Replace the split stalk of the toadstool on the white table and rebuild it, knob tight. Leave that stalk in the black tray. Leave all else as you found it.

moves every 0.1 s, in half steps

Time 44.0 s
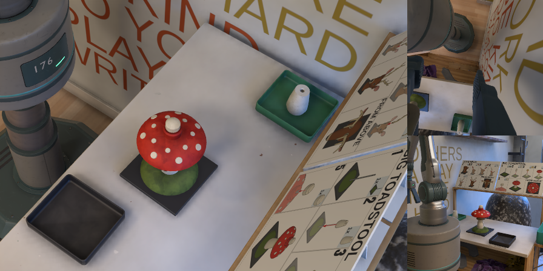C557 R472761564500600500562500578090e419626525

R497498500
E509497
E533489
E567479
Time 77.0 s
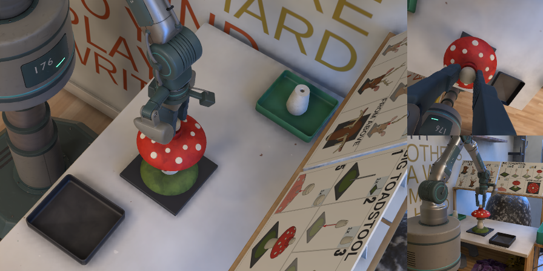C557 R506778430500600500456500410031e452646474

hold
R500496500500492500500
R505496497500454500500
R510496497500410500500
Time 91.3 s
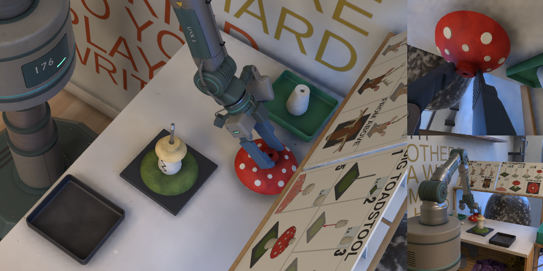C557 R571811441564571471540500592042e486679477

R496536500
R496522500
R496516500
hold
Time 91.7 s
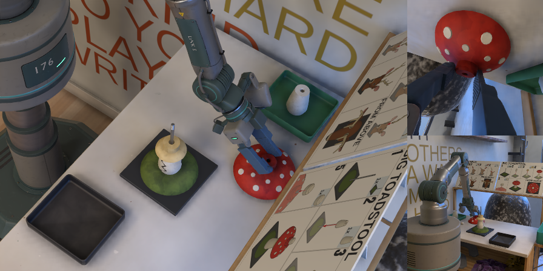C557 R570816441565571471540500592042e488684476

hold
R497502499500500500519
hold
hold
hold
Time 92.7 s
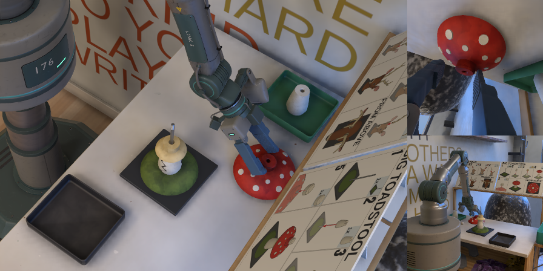C557 R567813443564571472539500592061e487681477

R445434524500500500496
R433414523
R428398521501502502500
R427390517
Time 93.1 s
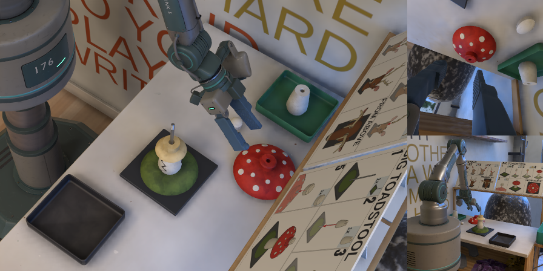C557 R554794447564571472540500592057e477663481

R426390516501502502500
R421392516501504502500
R414396515501506502500
R402408512501506502500
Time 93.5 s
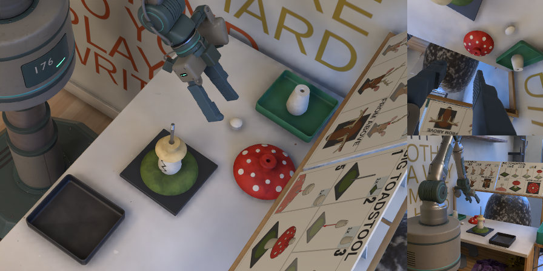C557 R537772450563572470543500590057e457643489

R393424509501508502500
R382458500501512502500
R378498490501514502500
R399544477501514502500
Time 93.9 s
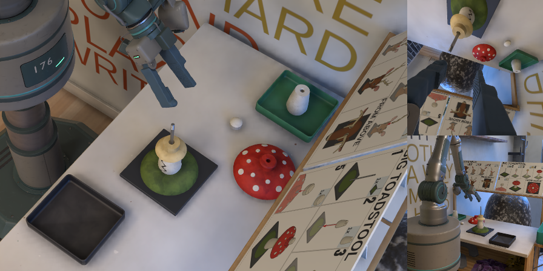C557 R513766450560572465550500587057e439633494

R429574469501514502500
R461584467501512502500
R480572472499510503500
R489550483
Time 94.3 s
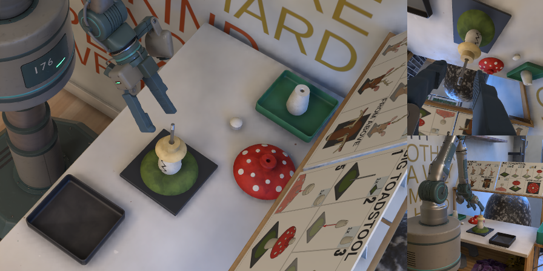C557 R506782443556573462556500583057e449641482

R493532490
R497516495500502500500
R500506497
hold
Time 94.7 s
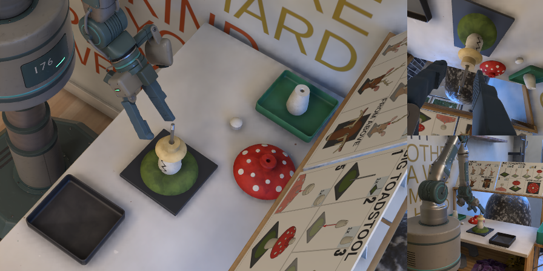C557 R506786442556573461557500582057e453645478

hold
hold
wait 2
R507510495
R515522490
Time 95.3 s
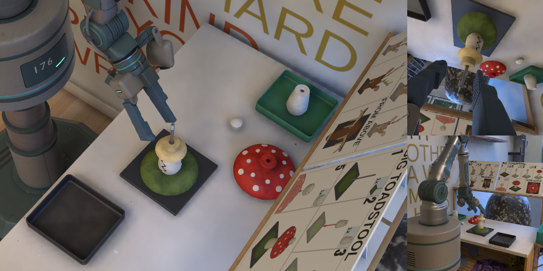C557 R507787442556573461557500582057e454645478

R520530483
R522528482
R518526484
R515522487
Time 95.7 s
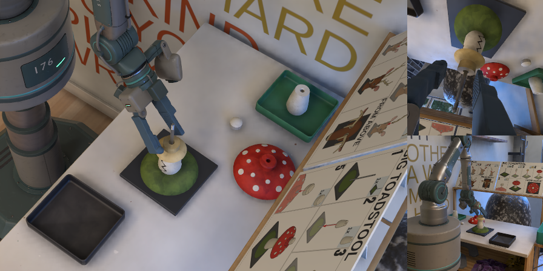C557 R511794438556574461557500582057e460652473

R507514490500502500500
R503506490
R499502496
hold
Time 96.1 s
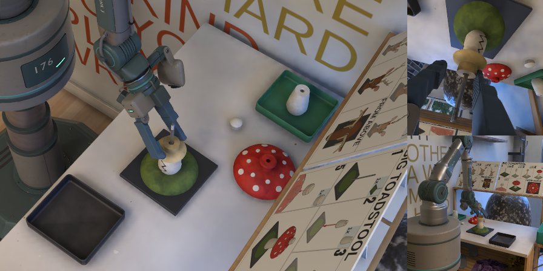C557 R512796436555574461558500582057e462654472

hold
R498498501500500500477
hold
hold
hold
